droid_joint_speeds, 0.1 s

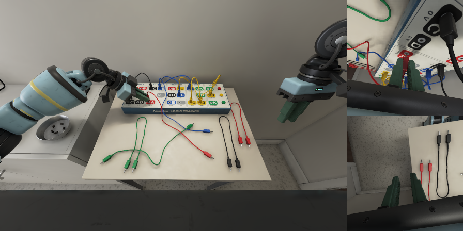R joints 145 63 -113 109 -69 100 -141, 415 -350 957, -29 -3 -96, -9 100 0, 22. L joints 94 42 -64 94 -89 65 148, 579 123 877, 16 -61 -77, 97 25 1, 11. Torso joints 372. Base. Head 0 54. Camera 199 0 1264, 59 0 -81, 0 -100 0

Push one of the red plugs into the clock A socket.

[-0.01, -0.01, 0.00, -0.02, 0.00, 0.00, -0.01, 0.80, -0.05, -0.04, -0.04, -0.07, -0.06, -0.05, -0.05, 1.00, 0.000, 0.000, 0.000, 0.00, 0.00, 0.00]
